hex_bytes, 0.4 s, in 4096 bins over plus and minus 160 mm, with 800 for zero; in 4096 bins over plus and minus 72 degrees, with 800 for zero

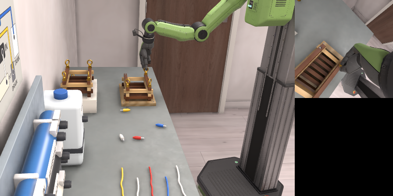R 19 658 1742, 13 83 -54, -21 56 80, 5, tips 15 36 125, 20 53 125, 4 58 128, -10 40 66. Base. Camera 784, 2 43 90, 100 -5 0

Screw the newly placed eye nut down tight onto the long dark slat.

7D78087F982AAEABF7FFF7F3794828800800800800800800800800800800800800
